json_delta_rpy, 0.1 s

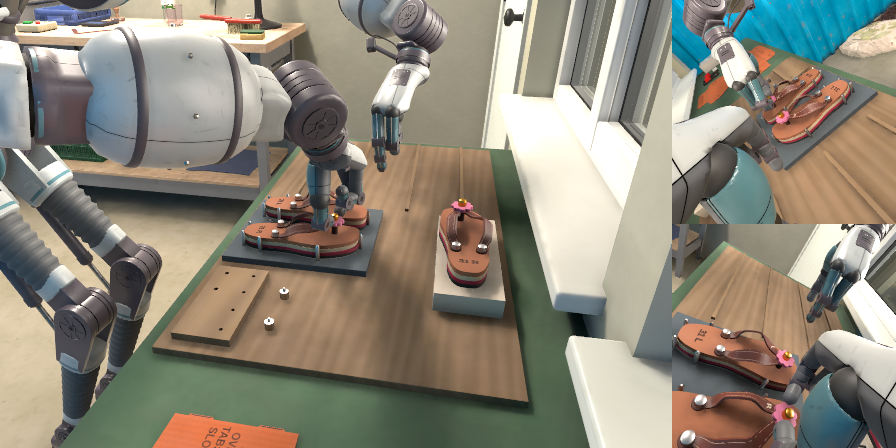R 704 -173 67, -1 0 -100, 28 96 0, 10, tips 24 35 133, 26 78 136, 9 54 87. L 752 67 101, 1 -1 -100, 13 99 -1, 47, tips 21 -12 154, 21 -104 155, 9 -54 93. Base. Camera 880 -910 464, -21 86 -47, 97 23 0

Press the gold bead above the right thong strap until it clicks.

{"right": {"rotation": {"roll": 0.0, "pitch": 0.0, "yaw": -1.0}, "grip": 0.00}}
